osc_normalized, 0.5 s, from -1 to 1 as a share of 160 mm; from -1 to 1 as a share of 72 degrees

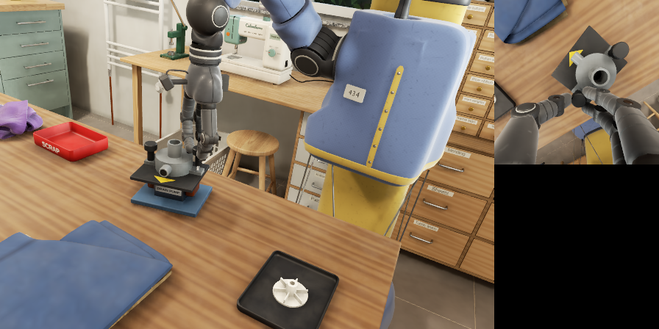R 713 -187 942, 0 0 -100, -54 -84 0, 16, tips 0 -19 176, 15 19 178, -15 20 178. Camera 1272 257 1285, -77 -45 -46, -55 83 11

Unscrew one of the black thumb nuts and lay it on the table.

[0.246, 0.427, 0.151, 0.000, 0.000, 0.000, 0.99, 0.000, 0.023, -0.005, 0.000, -0.018, -0.010, 0.000, -0.017, -0.005]
